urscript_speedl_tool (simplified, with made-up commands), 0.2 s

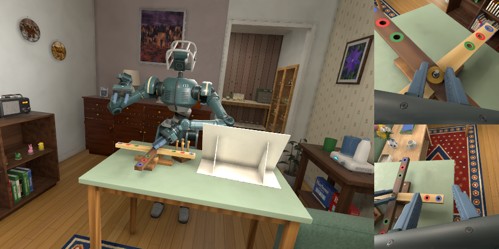R -382 172 1102, 7 64 -76, -100 0 -9, 52. L -145 385 994, -72 58 -39, -47 1 88, 29. Base. Camera 1264, 2 24 97, 100 -9 0

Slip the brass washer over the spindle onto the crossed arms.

right: speedl(in_tool([0.000, 0.000, 0.000, 0.00, 0.00, 0.00]), a=5)
right: rq_move(135)
left: speedl(in_tool([-0.004, -0.003, 0.003, 0.00, 0.00, 0.00]), a=5)
left: rq_move(255)
set_base([0.000, 0.000, 0.00])
